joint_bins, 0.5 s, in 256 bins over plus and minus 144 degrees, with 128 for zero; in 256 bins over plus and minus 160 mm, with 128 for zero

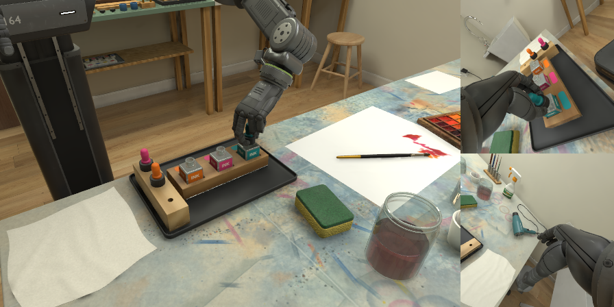R joints 126 38 -112 100 85 -68 63, 570 -141 348, 0 0 -100, 100 0 0, 81, tips 13 -10 103, 18 89 104, 3 90 105, -11 90 102, -24 88 86. L joints 79 42 -94 62 126 -65 -79, 582 223 81, 0 0 -100, -5 100 0, 19, tips 12 -23 105, 20 -55 106, 5 -54 105, -9 -36 47, -18 -35 43. Torso joints 670. Base. Camera 1001 -169 442, -64 52 -57, 63 77 -1

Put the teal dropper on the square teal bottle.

128 128 128 128 128 128 128 255 128 128 128 128 128 128 128 128 128 128 128 128 128 128 128 136 136 115 148 112 154 173 81 127 144 132 129 116 131 128 120 130 128 128 128 128 128 128 128 128 128 128
